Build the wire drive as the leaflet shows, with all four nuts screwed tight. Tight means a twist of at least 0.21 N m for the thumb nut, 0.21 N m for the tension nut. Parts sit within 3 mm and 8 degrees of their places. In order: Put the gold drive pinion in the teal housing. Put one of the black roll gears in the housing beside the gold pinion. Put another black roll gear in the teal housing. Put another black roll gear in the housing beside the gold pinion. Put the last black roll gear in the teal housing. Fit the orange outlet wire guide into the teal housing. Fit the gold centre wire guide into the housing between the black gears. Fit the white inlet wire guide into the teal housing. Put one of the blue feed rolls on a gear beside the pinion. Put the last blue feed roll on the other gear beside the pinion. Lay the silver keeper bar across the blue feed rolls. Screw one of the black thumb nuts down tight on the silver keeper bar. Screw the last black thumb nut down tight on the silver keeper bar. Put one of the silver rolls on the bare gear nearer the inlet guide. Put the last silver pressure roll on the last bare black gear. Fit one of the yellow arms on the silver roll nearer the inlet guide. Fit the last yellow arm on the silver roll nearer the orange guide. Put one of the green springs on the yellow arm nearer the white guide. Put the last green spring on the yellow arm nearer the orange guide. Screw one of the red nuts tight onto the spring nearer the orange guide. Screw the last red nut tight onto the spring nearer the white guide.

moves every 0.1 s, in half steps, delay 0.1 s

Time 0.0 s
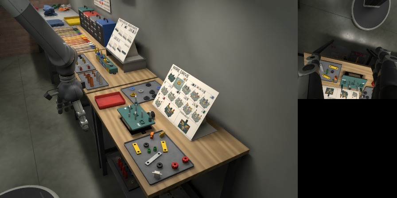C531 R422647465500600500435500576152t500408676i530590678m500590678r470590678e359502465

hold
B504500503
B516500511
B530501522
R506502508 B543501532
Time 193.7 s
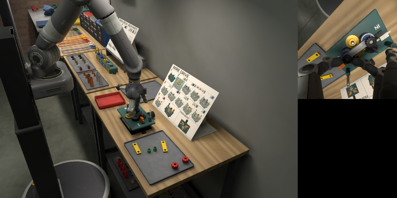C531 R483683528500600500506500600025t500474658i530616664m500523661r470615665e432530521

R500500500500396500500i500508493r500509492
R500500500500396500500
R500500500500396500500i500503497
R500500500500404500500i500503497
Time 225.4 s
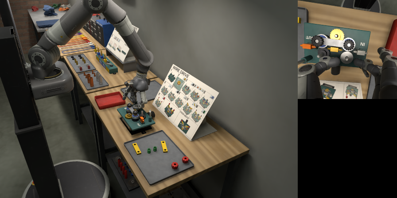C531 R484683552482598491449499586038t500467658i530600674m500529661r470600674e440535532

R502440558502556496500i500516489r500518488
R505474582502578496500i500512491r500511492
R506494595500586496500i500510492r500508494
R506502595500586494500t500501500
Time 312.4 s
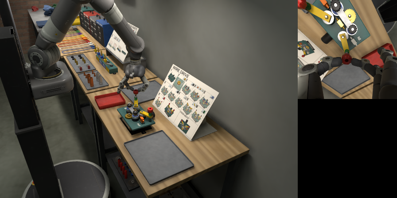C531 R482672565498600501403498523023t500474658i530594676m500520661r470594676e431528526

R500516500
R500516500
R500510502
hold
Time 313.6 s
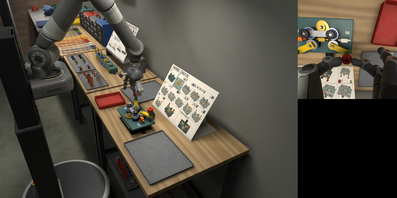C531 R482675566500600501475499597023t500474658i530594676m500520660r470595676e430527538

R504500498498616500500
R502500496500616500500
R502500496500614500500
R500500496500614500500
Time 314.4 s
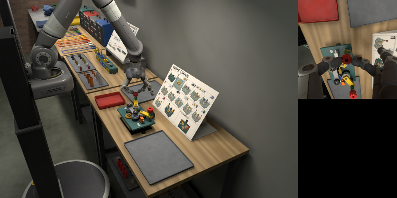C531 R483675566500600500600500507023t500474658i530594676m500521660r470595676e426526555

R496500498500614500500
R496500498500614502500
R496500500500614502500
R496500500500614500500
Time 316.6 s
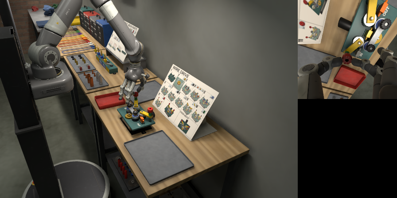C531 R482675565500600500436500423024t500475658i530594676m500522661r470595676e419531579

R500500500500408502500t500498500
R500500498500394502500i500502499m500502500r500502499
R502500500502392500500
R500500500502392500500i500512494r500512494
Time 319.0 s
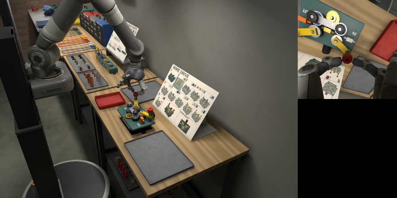C531 R483675565500600500413500550027t500474658i530624657m500524660r470624657e433529529

R500500500500480500500
hold
hold
R500500500
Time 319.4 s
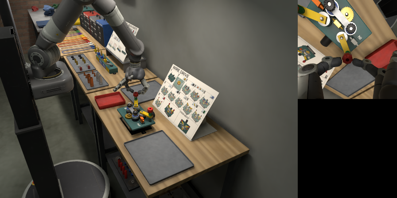C531 R483675565500600500406500534027t500474658i530624657m500524660r470624657e433529528

hold
R500500500500502500500m500499500
R500500500500506500500t500504498i500499501m500494498r500498502
R500500500500512500500t500503500i500500499m500497500r500501500
R500500500500516500500t500503499i500499500m500495498r500499501
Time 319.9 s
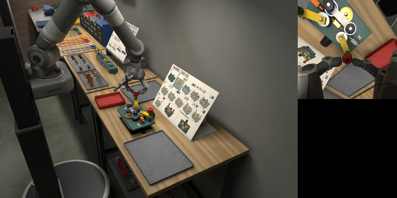C531 R483675565500600500407500537024t500475657i530624658m500522660r470624658e433529529

R500500500500540500500t500507497i500497503m500488494r500494505
R500500500500578500500t500512494i500495504m500481490r500492507
R500500500500600500500t500511494i500494505m500482490r500492506
R500500500500606500500t500512494i500492506m500482491r500494504
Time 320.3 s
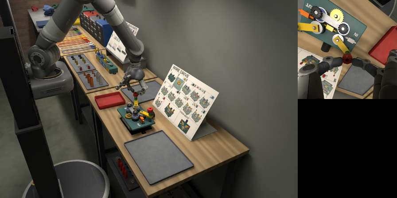C531 R482675565500600500431500573022t500476658i530618663m500522660r470616665e431528533

R500500500500608500500i500492506r500495504
R500500500500610500500t500510495m500483492r500493505
R500500500500610502500i500496503m500484492r500493505
R500500500500608502500m500485493r500496502
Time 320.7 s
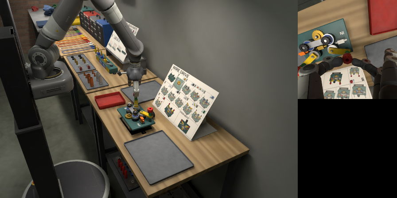C531 R483675565500600500508500600022t500476658i530610669m500522660r470609670e429526541

R500500500500608500500t500509495m500486493r500501499
R500500500500608500500t500508496
R500500500500608500500m500487494
R500500500500608500500r500505497
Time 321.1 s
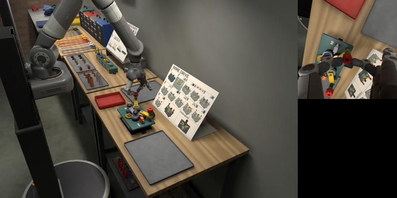C531 R483675565500600500580500561022t500476658i530608670m500522660r470603673e428526549

R500500500500608500500
R500500500498608500500
R500500500498608500500m500488494
R500500500500608500500
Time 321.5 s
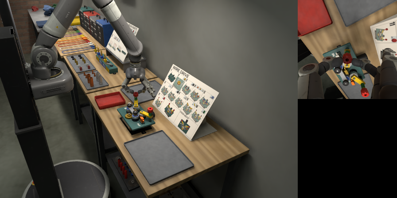C531 R483675565500600500598500481022t500476658i530608670m500521660r470608671e425526557

R500500500500608500500
R500500502500608500500
R500500502498608500500
R500500500498608500500
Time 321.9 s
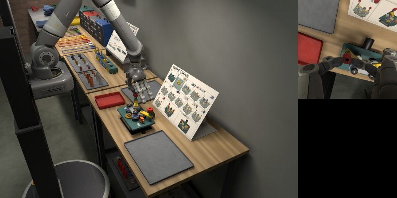C531 R483675565500600500552500414022t500476658i530608670m500522660r470608670e423528566

R500500500500606500500
R500500502500606500500
R500500502498608500500
R500500502498608500500t500507496
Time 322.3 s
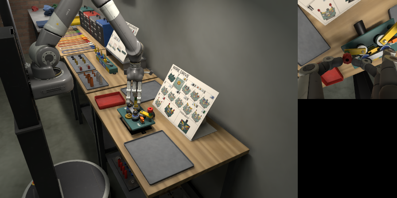C531 R483675565500600500471500404022t500476658i530608670m500522660r470608670e420530576

R500500502500584500500m500488495
R500500500500538500500
R500500500500508500500
hold
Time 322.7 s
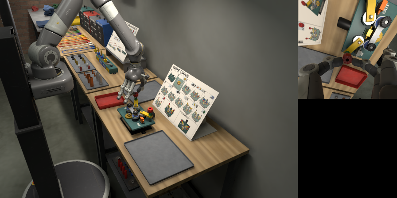C531 R483675565500600500429500429022t500476658i530608670m500522660r470608670e419532581

hold
R500500502500496500500t500503498m500494497
R500500502500492500500t500501500m500499500
R500500502500486500500t500498500m500501500
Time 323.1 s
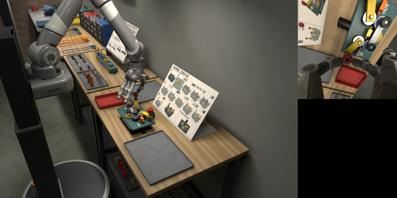C531 R483675565500600500432500427022t500476658i530608670m500522660r470608670e419532580

R500500500500474500500t500497500m500502500
R500502500500442500500
R500502498500408500500
R500498498500394500500i500505496r500505496
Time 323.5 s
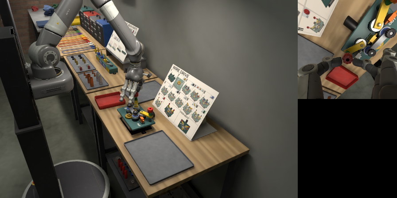C531 R483676565500600500469500405027t500474658i530608670m500524660r470608670e421530575

R500498500500390500500i500508494r500508494
R500500500500392500500i500511492r500511492
R500500500502392500500i500509493r500509493
R500500500502392500500t500501500
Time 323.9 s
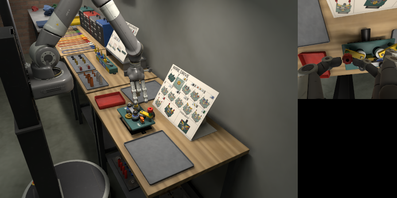C531 R483676566500600500550500413027t500473658i530615666m500524660r470615665e423527566

R500500498500392500500i500505496r500505496
R498500500500392500500i500506495r500506495
R500498500500392500500r500505496
R500498498500392502500i500505496r500505496
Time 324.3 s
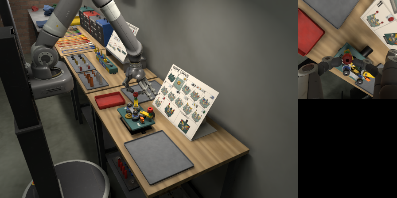C531 R483676565501600500598499480026t500474658i530617664m500524660r470617663e425526557

R500500500500392502500i500505496r500505496
R500500500500392500500i500505496r500505496
R500500500500392500500i500505495r500504496
R500500500500392500500r500503497
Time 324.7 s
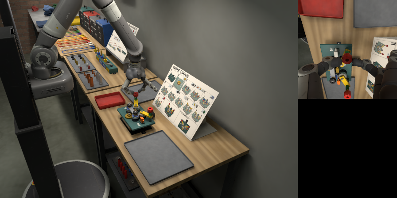C531 R483675565500600500580500560026t500474658i530622660m500524660r470622659e427526549

R500500500500392500500i500504496
R500500500500392502500i500503497
R500500498500392502500i500503497
R500500500500394500500i500503497
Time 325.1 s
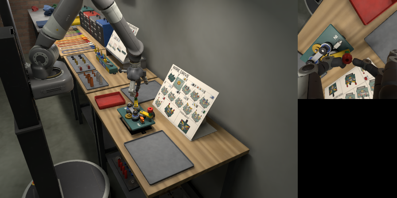C531 R483675565500600500509500600026t500474658i530620661m500524660r470624657e430527541

R500500500500394500500i500503497
R500500500500392500500i500503497
R500500500502392500500i500503497
R500500500500392500500i500506495
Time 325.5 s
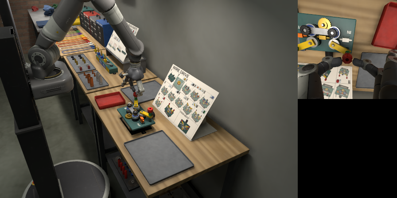C531 R483675565500600500432500573026t500474658i530618663m500524660r470624657e432528533

R500500500500400500500
R500500500500438500500i500507493
R500500500500480500500i500503497
R500500500i500502498
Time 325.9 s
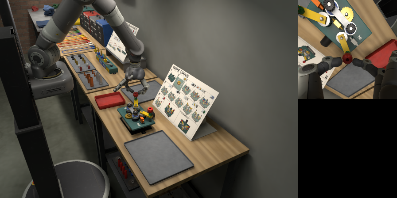C531 R483675565500600500405500533026t500474658i530622659m500524660r470624657e433529529

hold
Rt500504500i500503497m500496500
R500500500500504500500t500502499i500502498m500497498r500499501
R500500500500508500500t500506497i500499500m500490495r500495505
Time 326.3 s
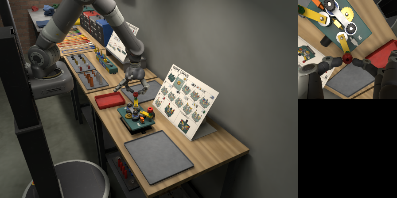C531 R483675565500600500406500534023t500476658i530621660m500522660r470624657e433529529

R500500500500514500500t500501500i500503497m500497499r500500501
R500500500500524500500t500505497i500502499m500491496r500496503
R500500500500558500500t500509496i500499500m500484493r500496503
R500500500500592500500t500511495i500495504m500481491r500492506
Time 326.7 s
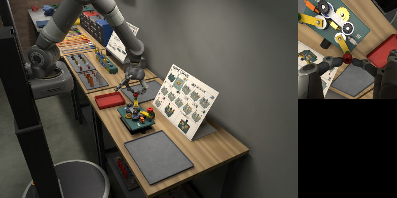C531 R483676565500600500413500549023t500476658i530620661m500522660r470620662e433529530

R500500500500606500500i500492506m500482491r500494504
R500500500500610500500i500492506r500496503
R500500500500610500500t500510495i500492506m500484492
R500500500500608500500t500509495i500492505r500501499
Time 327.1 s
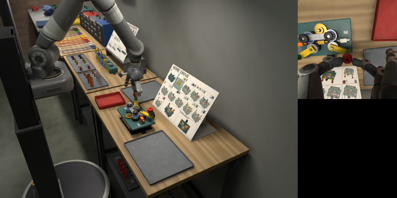C531 R483675565500600500486500599023t500476658i530611668m500522660r470608671e430527539

R500502500500608500500m500485493
R500502500500608500500t500508496i500497501m500486494
R500500500500608500500i500496502
R500502500500608500500i500494503m500487494
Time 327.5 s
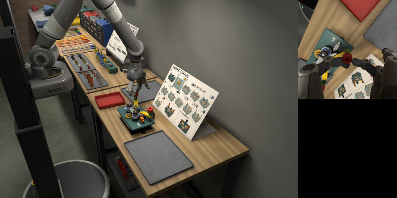C531 R483675565500600500565500576023t500476658i530604672m500522660r470603673e428526546

R500502500500608500500i500493503r500504497
R500502500500608500500
R500502502500608500500t500507496i500495502m500488494
R500502502498608500500
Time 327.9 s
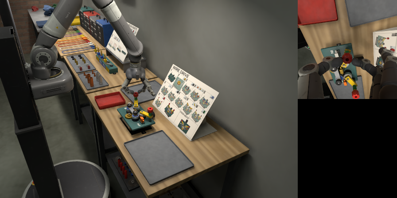C531 R483676565500600500600500503023t500476658i530597675m500522660r470602674e426526554

R500502502498608500500
R500502502500608500500
R500502502500608500500
R500502502500608500500
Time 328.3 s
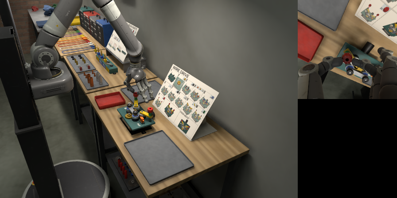C531 R483676565500600500569500428023t500476658i530595676m500522660r470601674e424527563

R500502502498608500500
R500502502498608500500
R500502502500608500500
R500502502500608500500
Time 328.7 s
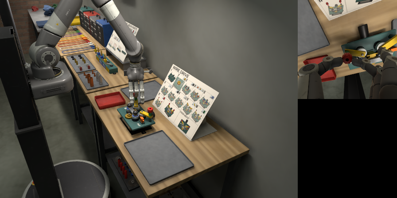C531 R482676565500600500492500400023t500476658i530595676m500522660r470601674e422529572

R502502502498608500500e489516543
R502502502498602500500
R502500500500562500500
R502500500500520500500
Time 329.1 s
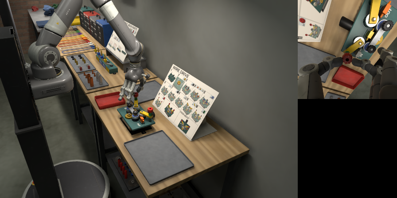C531 R482676565500600500430500428023t500476658i530595676m500522660r470601674e419532580

hold
hold
R502500500500494500500t500506497m500490496r500505497
R502500500500490500500t500502499m500497499r500502499
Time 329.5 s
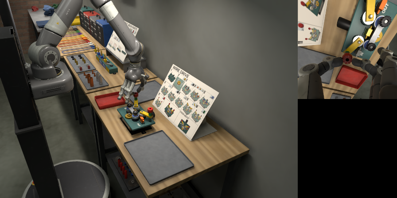C531 R482676565500600500430500428023t500476658i530595676m500522660r470602674e419532580

R502500500500486500500t500499500m500501500r500501500
R500500500500474500500t500497500m500502500r500499500
R500502500500440500500t500497500
R500502498500408500500t500498500i500504498r500502499
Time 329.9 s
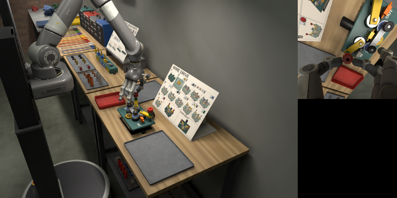C531 R483676565500600500443500418025t500475658i530595676m500523661r470601674e420532579

R500500498500394500500i500513493r500509495
R500500500500392500500i500514493r500510494
R500498502500394500500i500515491r500509493
R498498500500394502500i500514490r500507495
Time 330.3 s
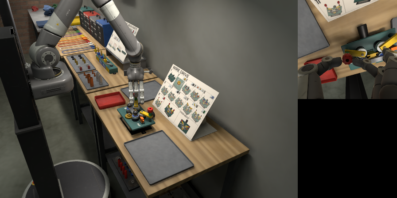C531 R483676566501600499529499404027t500473658i530609669m500524661r470610669e423528568

R498500498500394502500i500513490r500509493
R500500500502394500500i500510492r500511491
R500500500502394500500i500506495r500506495
R500500500500394500500i500504497r500505496
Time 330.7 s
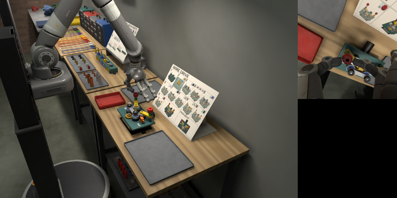C531 R483676565501600500590499457027t500473658i530622659m500524661r470620662e425526559

R500500500500394502500r500505496
R500500500500394502500
R500500498500394500500
R500500498500394500500
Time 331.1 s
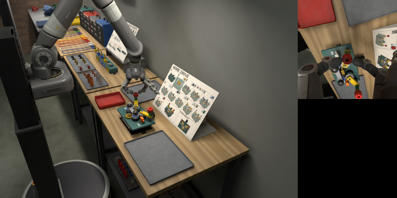C531 R483676565500600500593500537027t500473658i530625657m500524661r470624658e427526551

R500500500500394500500r500501499
R500500500500394500500
R500500500500394500500
R500500500500394502500
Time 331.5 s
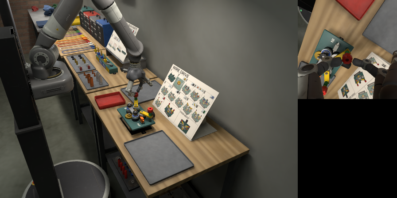C531 R483676565500600500535500594027t500473658i530625657m500524661r470625657e429526543

R500500500500394502500
R500500500500394500500
R500500500500394500500
R500500500500394500500
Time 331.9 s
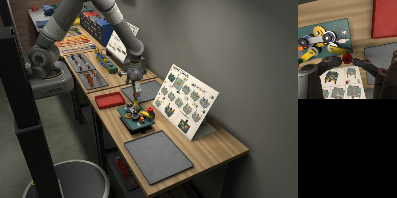C531 R483676565500600500455500589027t500473658i530625657m500524661r470625657e432528535

R500500500502394500500
R500500500500402500500
R500500498500440500500
hold
